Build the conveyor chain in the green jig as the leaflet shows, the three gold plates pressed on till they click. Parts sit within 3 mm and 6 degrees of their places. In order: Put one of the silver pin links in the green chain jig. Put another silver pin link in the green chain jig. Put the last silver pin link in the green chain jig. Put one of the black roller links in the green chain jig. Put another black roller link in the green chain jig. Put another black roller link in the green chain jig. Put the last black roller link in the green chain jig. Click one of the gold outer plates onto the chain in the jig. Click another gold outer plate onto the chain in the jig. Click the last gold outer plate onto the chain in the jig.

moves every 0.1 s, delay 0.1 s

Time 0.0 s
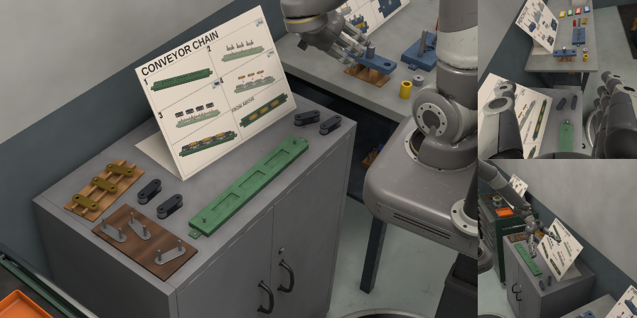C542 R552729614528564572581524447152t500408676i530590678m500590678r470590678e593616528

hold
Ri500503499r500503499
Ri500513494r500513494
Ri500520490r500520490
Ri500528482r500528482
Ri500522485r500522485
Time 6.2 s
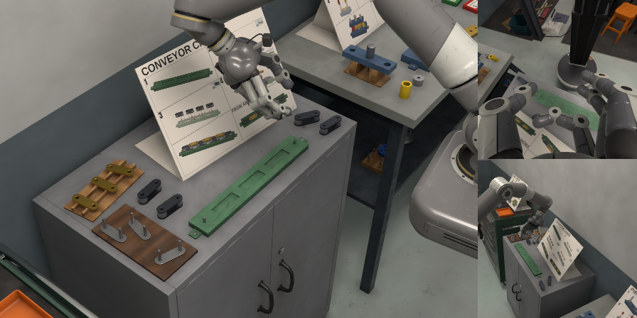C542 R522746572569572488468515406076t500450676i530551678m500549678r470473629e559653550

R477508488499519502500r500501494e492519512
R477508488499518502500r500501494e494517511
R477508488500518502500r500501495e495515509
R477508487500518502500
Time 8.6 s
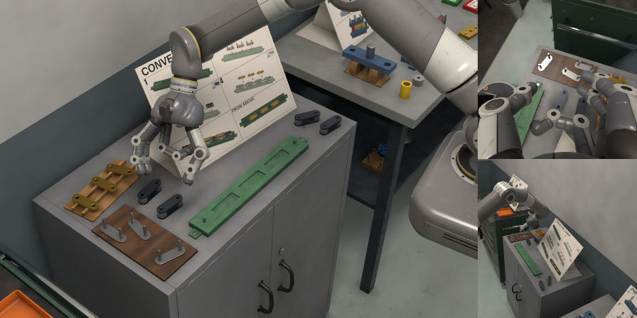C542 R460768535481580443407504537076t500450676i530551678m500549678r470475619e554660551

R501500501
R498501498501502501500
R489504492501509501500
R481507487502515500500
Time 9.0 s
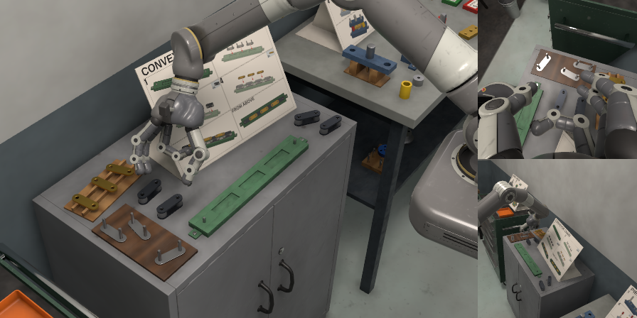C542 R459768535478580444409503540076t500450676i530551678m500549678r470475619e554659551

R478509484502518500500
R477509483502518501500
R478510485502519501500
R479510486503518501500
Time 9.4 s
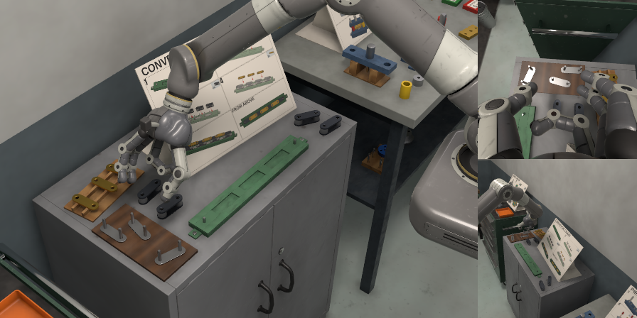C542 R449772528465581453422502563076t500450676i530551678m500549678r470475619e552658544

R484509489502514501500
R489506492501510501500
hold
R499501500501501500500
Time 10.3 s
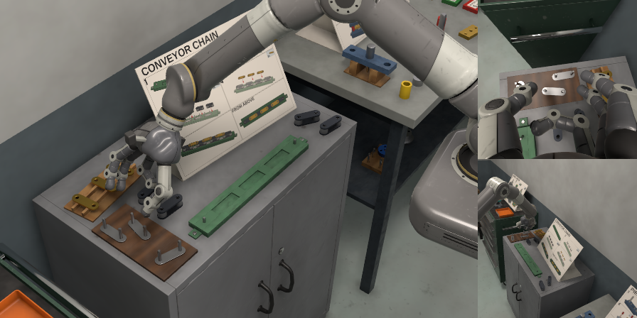C542 R443776524456582463436500577076t500450676i530551678m500549678r470475619e549657537

R502514497
R503520498500501500500
R503523499
R502526499
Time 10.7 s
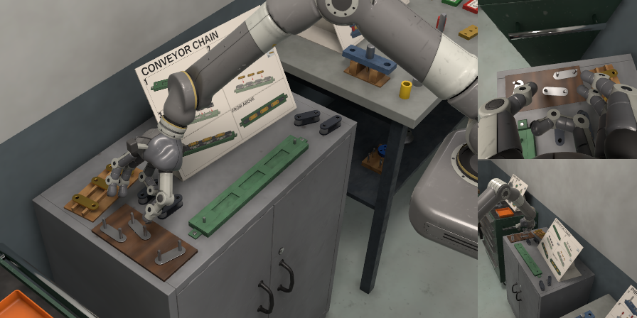C542 R443782524456582463436500577076t500450676i530551678m500549678r470475619e548660538

R500526499
R500521500
R500515501
R500507500
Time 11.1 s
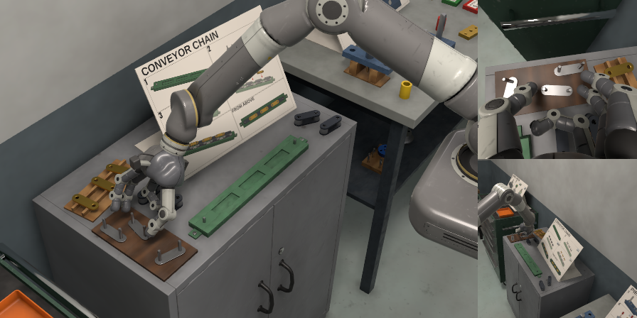C542 R444793523456582463436500577076t500450676i530551678m500549678r470475619e544667541

hold
hold
hold
Rt500510500m500486500
hold
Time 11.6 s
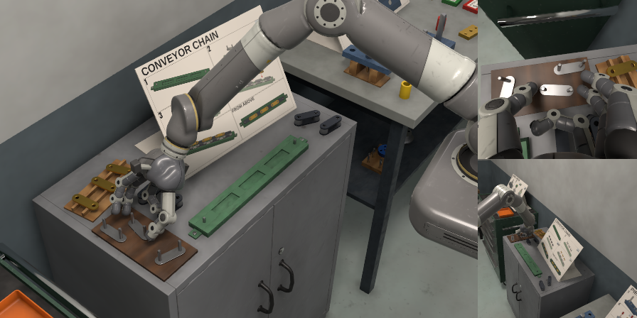C542 R444795523456582463436500577076t500450676i530551678m500549678r470475619e544668542

hold
Rt500504500
Rt500503500m500496499
Rt500504500m500494499
Rt500505500m500491498
Rt500506500m500490498
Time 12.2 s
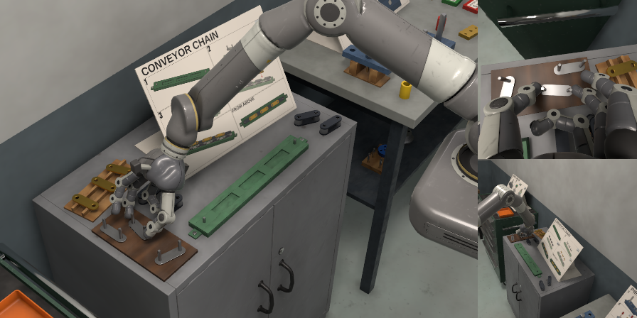C542 R444795523456582464436500577056t500458676i530551678m500537678r470475619e544668542

Rt500507500m500488498
Rm500487498
hold
hold
R500492500
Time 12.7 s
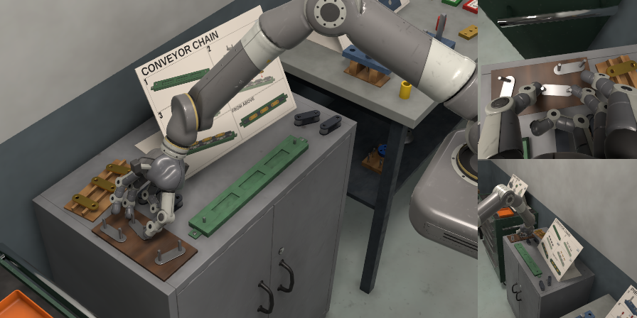C542 R444794523456582463436500577054t500458677i530551678m500535678r470475619e544668542

R501483500
R501475500
R500472500e507482489
R500482500e504488491
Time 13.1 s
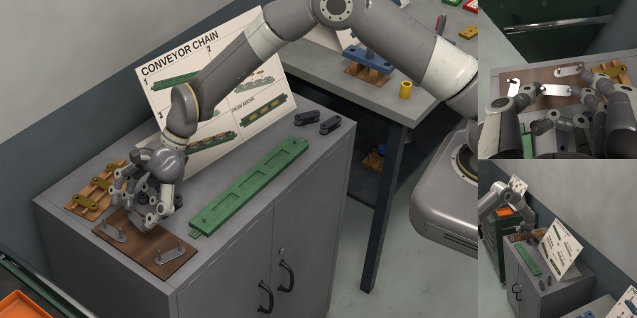C542 R444786523456582464436500577054t500458677i530551678m500535679r470475619e546663541

hold
hold
hold
R506499503500504501500
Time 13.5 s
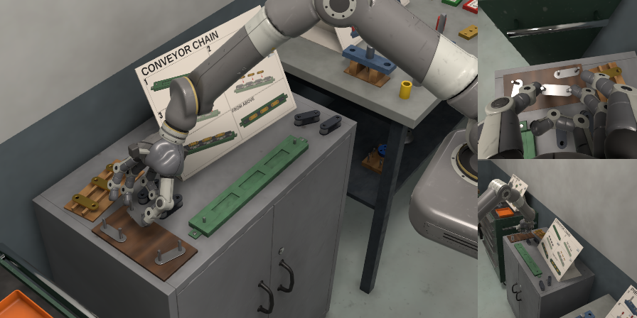C542 R444783523456582464436500577054t500458677i530551678m500535679r470475619e547660538

R512499505499509501500
R517500507499513501500
R521501510499516501500
R522502511498517502500
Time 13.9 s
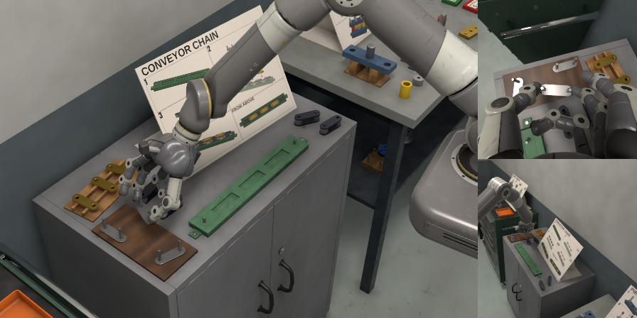C542 R449784526450581470449500586054t500458677i530551678m500535679r470475619e551656541

R522502511499516501500
R521503510499515500500
R518503507499513501500
R517502508500512501500e526522552
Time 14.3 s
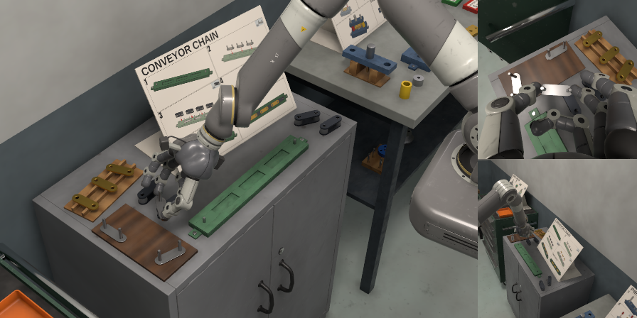C542 R459785530443580482472501596054t500458677i530551678m500535679r470475619e561655556

R519500510499515502500e524522542
R520500508499516502500e522521535
R521501508500517502500e517519527
R522503509500517502500e512515519
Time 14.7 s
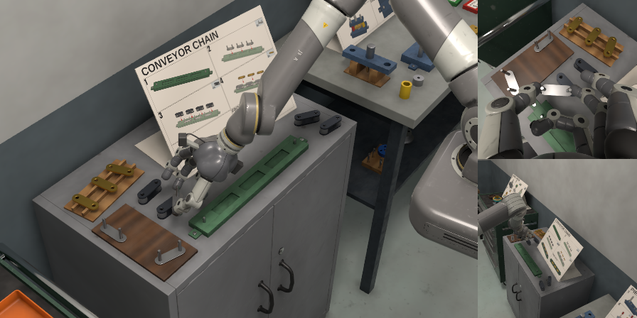C542 R467785535438579496495501600054t500458677i530551678m500535679r470475619e572664576

R522503508500517503500
R523503506500517502500
R523503505500518502500
R523504504500518502500
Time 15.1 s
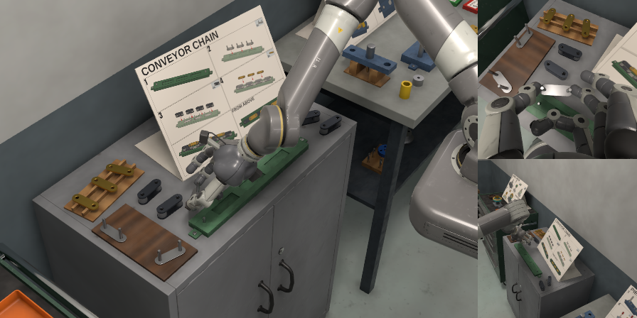C542 R478786539437576512522502598054t500458677i530551678m500535679r470475619e576669582

R523504503500517501500
R523504503501517501500e489503494
R523505502501518501500e486504492
R521506501501516501500e484503490
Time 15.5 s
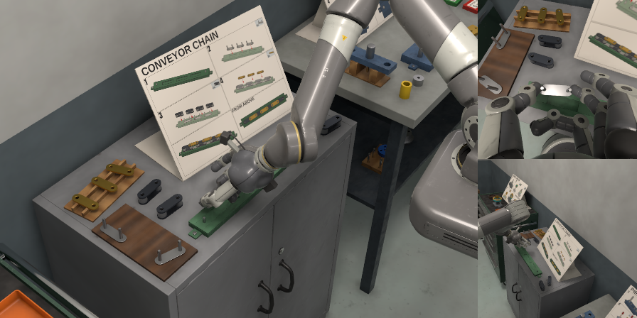C542 R488788541440575529547504588054t500458677i530551678m500535679r470475619e574671581

R516506500501512501500e484503489
R510505500501508500500e487504491
R505504500501504500500
hold
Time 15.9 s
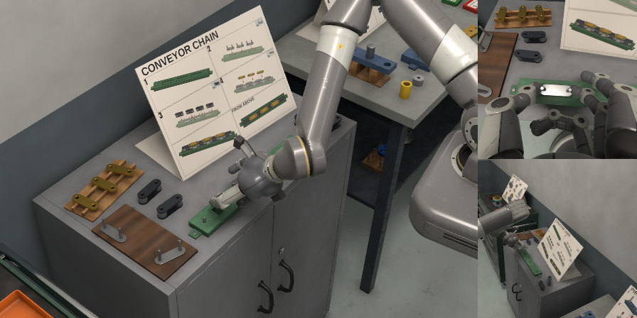C542 R494790541444573539561504579054t500458677i530551678m500535679r470475619e569672578

hold
R500504499500501500500
R500508499
R500508500
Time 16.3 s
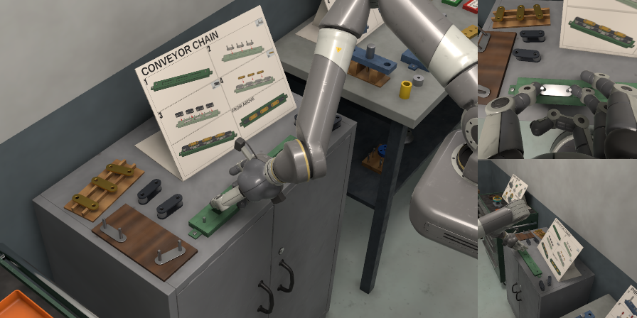C542 R494791541444573540561504579054t500458677i530551678m500535679r470475619e567673578

R501505501
R502502500
R502501500
R500501501499500496500
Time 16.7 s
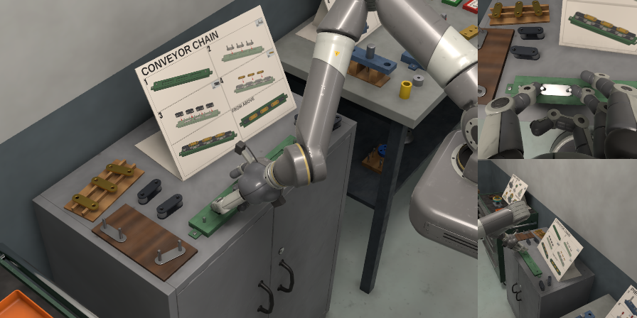C542 R495793541445573540561504579054t500458677i530551678m500535679r470475619e566675578

R498501502497500492500
R497501502496500491500t500503498m500500499
R497501501497500493500t500504497
R498501500498500496500t500506496
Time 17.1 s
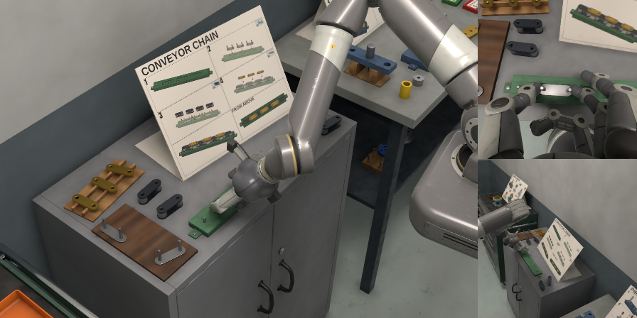C542 R494794542452580537562500579055t500457677i530551678m500535678r470475619e567673577

R500500500t500508496m500498499
Rt500508497m500496499
Rt500508499m500493499
Rt500494500m500509500
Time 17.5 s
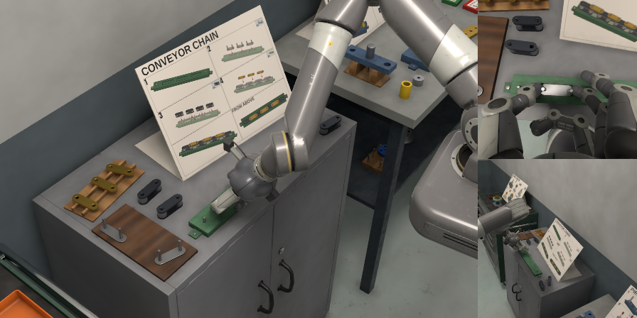C542 R493794541454581536562500579054t500460674i530551678m500537678r470475619e567672577

Rt500490501m500515500
Rt500487500m500516500
Rm500509500
Rt500498501m500499500
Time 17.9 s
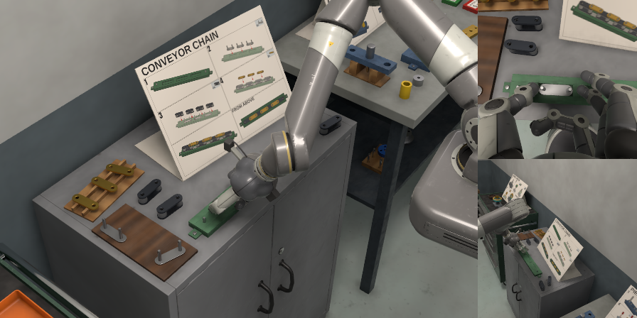C542 R494794542454581536562500579077t500451674i530551678m500551678r470475619e568672577

Rt500502501m500495500
hold
hold
Rt500501501
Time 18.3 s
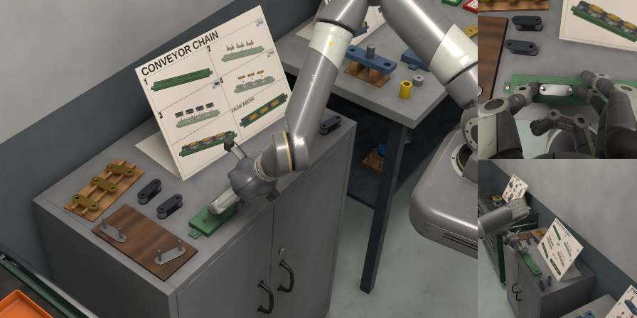C542 R494794542454581536562500579073t500451675i530551678m500547678r470475619e568672577

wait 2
R500488500e506492500
R497477497500501499500e508483496
R487478484498504498500e493485484
R475485469497507496500e475493473
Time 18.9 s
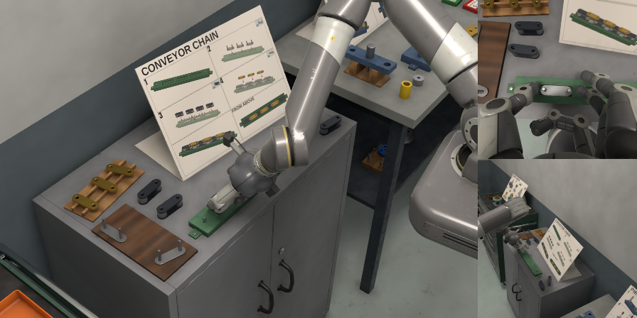C542 R493789541455582536562500578073t500451676i530551678m500547678r470475619e569668576

R469491461497509495500e466501468
R468495459496509496500e465506467
R469496460496509496500e467509467
R469497461496509496500e470512467
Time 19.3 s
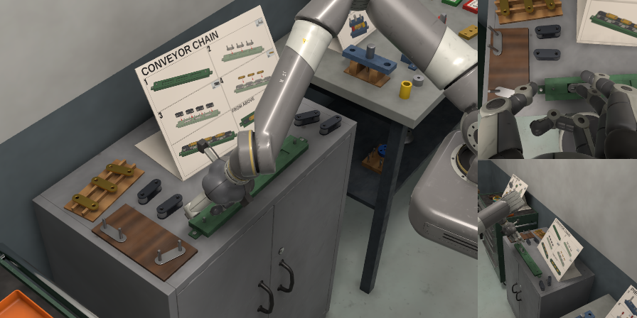C542 R481784525464586536571500570073t500451676i530551678m500547678r470475619e556668563

R469499460495508496500e472515468
R470500462495508497500e474517469
R477503471497507498500e480516475
R486505482498504499500
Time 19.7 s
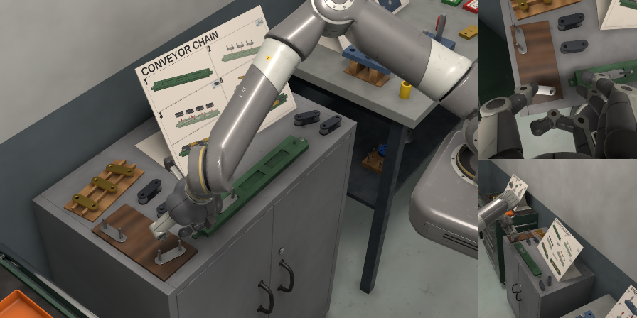C542 R467783508475590534580500560073t500451676i530551678m500547678r470475619e543674548

R493503492
hold
hold
R499509499
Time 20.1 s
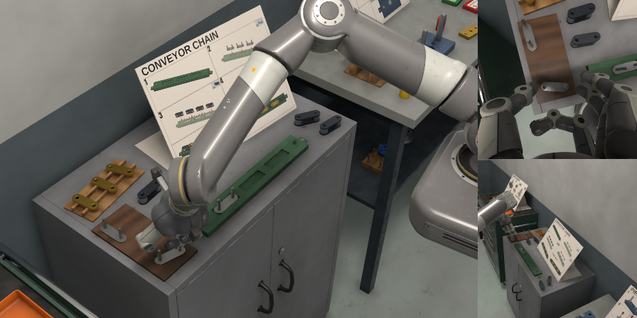C542 R463785503477591534583500557073t500451676i530551678m500547678r470475619e540678544

R499518498500501500500
R499518498
R499514499
R500510500
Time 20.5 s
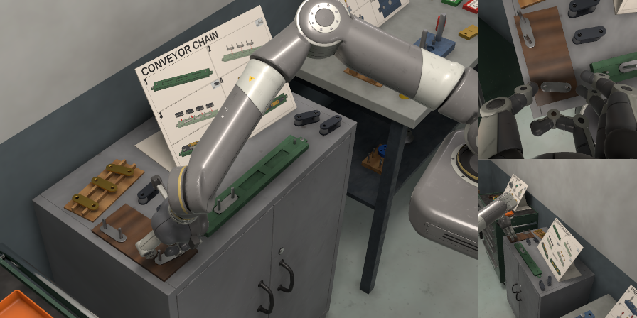C542 R463791502478591534583499556073t500451676i530551678m500547678r470475619e538681542

R501507501
R501504500
hold
R500500500
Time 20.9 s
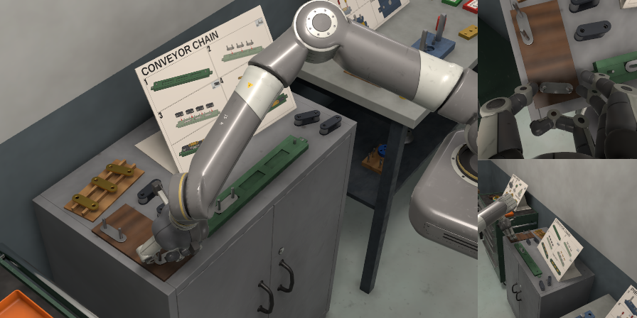C542 R463794502477591534583500556073t500451676i530551678m500547678r470475619e537683542

hold
Rt500508500m500490500
Rm500488500
hold
hold
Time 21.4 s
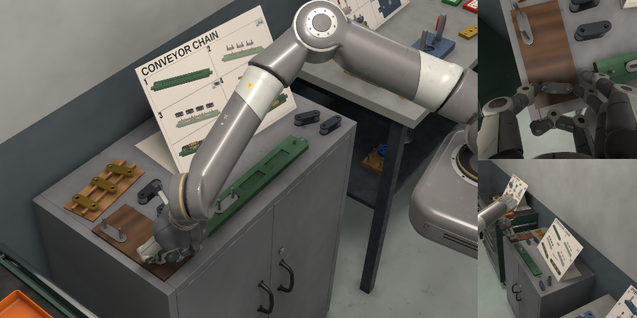C542 R463794502477591534583500556059t500457676i530551678m500538678r470475619e537683542

Rt500503500m500496500
Rt500504500m500494500
Rt500506499m500492499
Rt500507499m500491499
Rt500508498m500489498
Rt500508498m500488497
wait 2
R500492500e502498504
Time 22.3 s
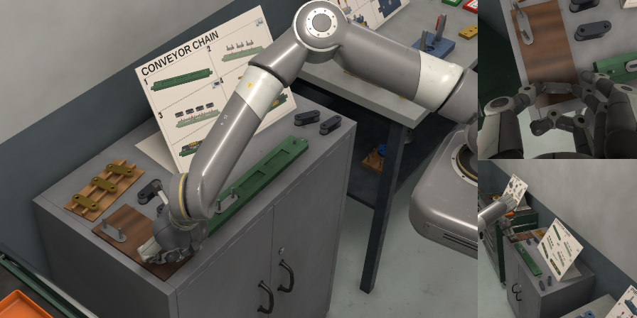C542 R463794502477591534583500556054t500459676i530551678m500536678r470475619e537683542

R500482500
R500475501
R500472500
R500482500
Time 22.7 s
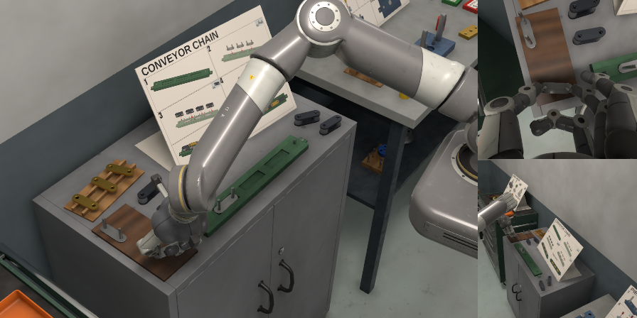C542 R463788502477591534583500556054t500459676i530551678m500536678r470475619e539679543

R500494500
hold
hold
R505489506500499500500e506494508
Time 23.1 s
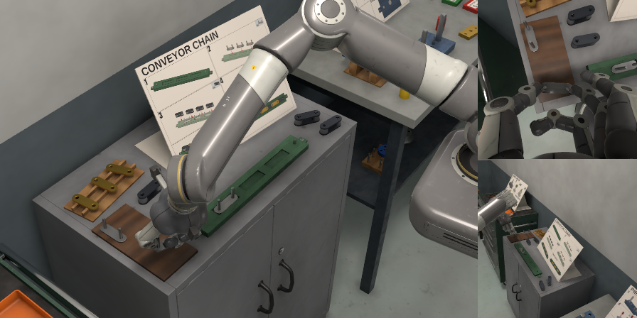C542 R463783502477591534583500556054t500459676i530551678m500536678r470475619e540676543

R510480513501497501500e514485516
R519480526501496502500e522479524
R526486537501496501500e529478532
R529493543501495501500e533482536
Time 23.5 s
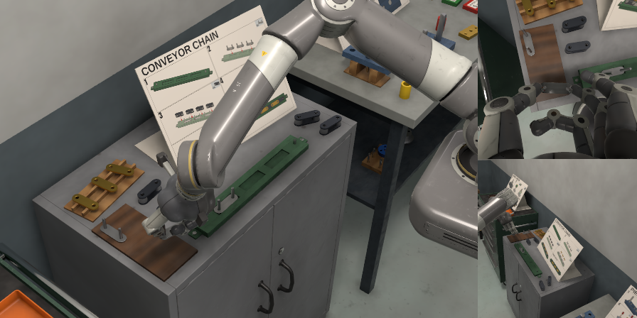C542 R467777508474590534581500559054t500459676i530551678m500536678r470475619e546670549

R530498544502495502500e534486536
R531502544502495502500e535489534
R531504543502495501500e536491532
R531506543502495501500e538494531
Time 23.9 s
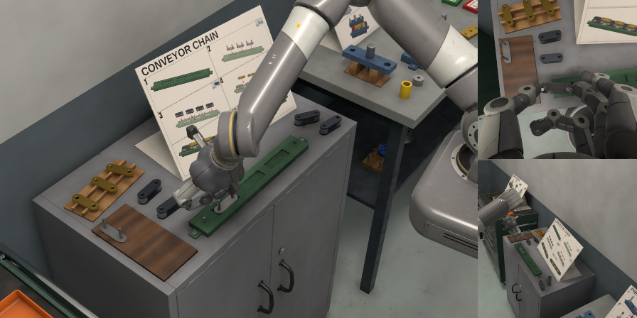C542 R482776530468589534575501566054t500459676i530551678m500536678r470475619e565663569

R532507542501495501500e539496530
R534510540501495501500e541499529
R535512538502495502500e541502527
R536516536502496502500e541507527
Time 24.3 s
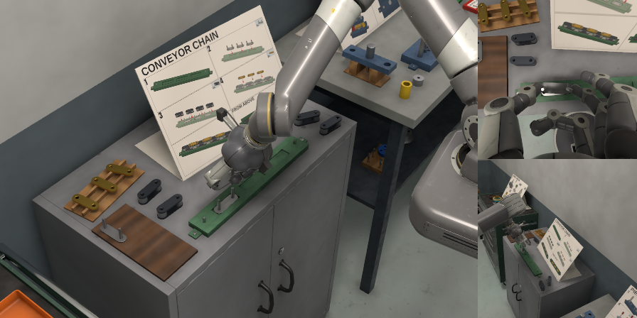C542 R495779547464587533570502572054t500459676i530551678m500536678r470475619e579662579

R534520532501496502500e538512525
R524522521501496501500e525514520
R513519510501497501500
R504511504
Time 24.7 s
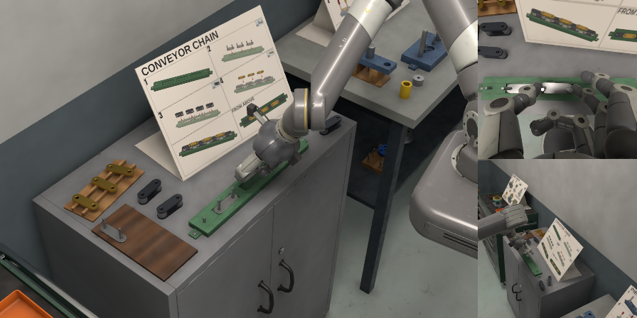C542 R509787560459586532565502576054t500459676i530551678m500536678r470475619e595667590

R501503500
hold
hold
R499503500501500501500
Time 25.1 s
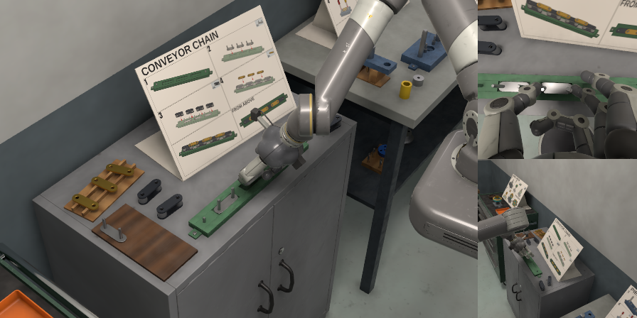C542 R510790561458585532564502577054t500459676i530551678m500536678r470475619e595669591

R499507500501499501500
R500507500501499501500
R501505501
R502503500
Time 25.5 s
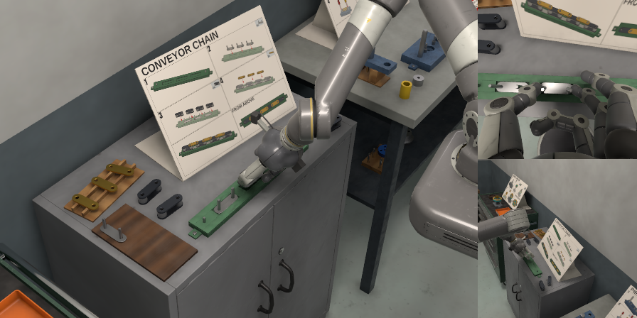C542 R510792561457584533563502578054t500459676i530551678m500536678r470475619e594672592

R502501500500500499500
R500500501498500495500
R498501502496500492500t500501500m500499499e496492494
R497501502496500491500m500498500
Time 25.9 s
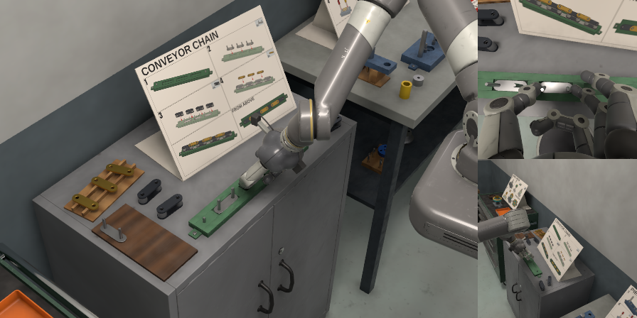C542 R510793561460586532563501578054t500458676i530551678m500535678r470475619e593671592

R497501502497500492500t500503501
R498501501t500505501m500496500
Rt500507500m500494499
Rt500508500m500492499
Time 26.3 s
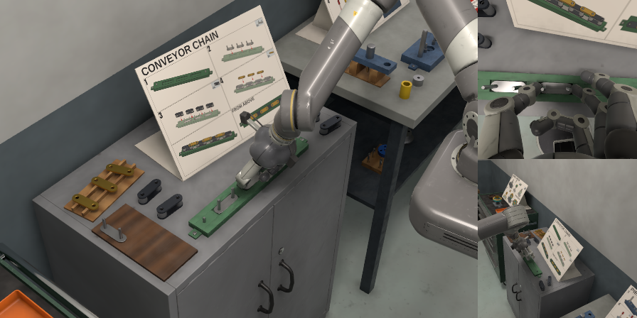C542 R509794562469591528563498578055t500458676i530551678m500536678r470475619e591668589

hold
Rt500490500m500512500
Rt500482499m500515500
Rt500476497m500515500
Rt500489498
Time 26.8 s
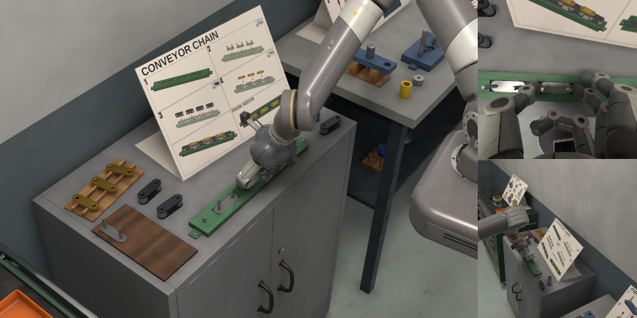C542 R509794562469591528563498578067t500453677i530551678m500543679r470475619e591668589

Rt500502499m500500499
Rt500510500m500496499
hold
Rt500506500
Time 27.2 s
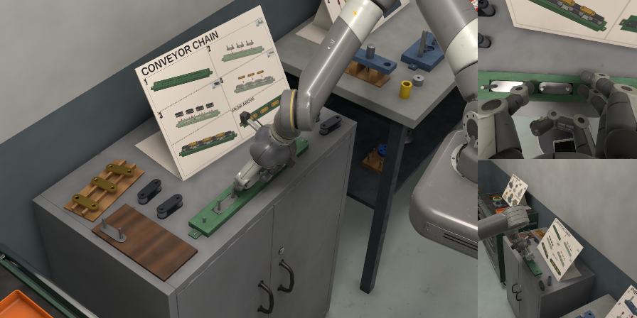C542 R509794562469591528563498578081t500445675i530551678m500549678r470475619e591669589

hold
hold
R500488500e506492498
R498476499500498500500e511484495
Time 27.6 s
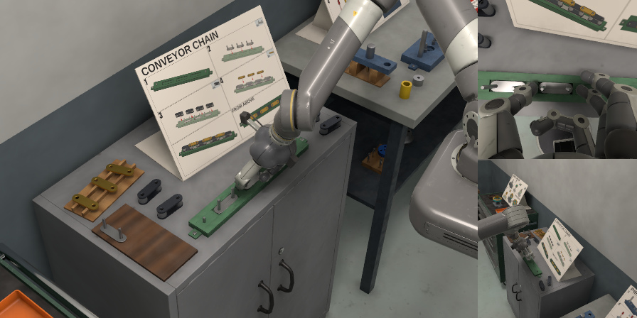C542 R509793562469591528563498578074t500450675i530551678m500547678r470475619e591669589

R489475494500492500500e508487495
R479480489499486500500e503495498
R472487487499483499500e497503501
R469491485500482500500e492509503
